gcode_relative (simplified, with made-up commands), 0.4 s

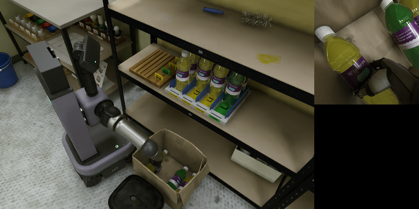R 245 -312 44, -18 67 -72, 18 -70 -69, 61, tips 13 3 105, 18 77 106, 3 78 105, -10 78 102. Base. Camera -167 -947 1521, 39 55 -74, 82 -58 0

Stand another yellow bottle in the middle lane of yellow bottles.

G91 G1 X4.2 Y-27.3 Z6.6 A-12.2 B-4.0 C0.1 S46.2
M100 (thumb) -0.2 -1.0 -0.6
M100 (ring) -0.1 -1.1 0.4
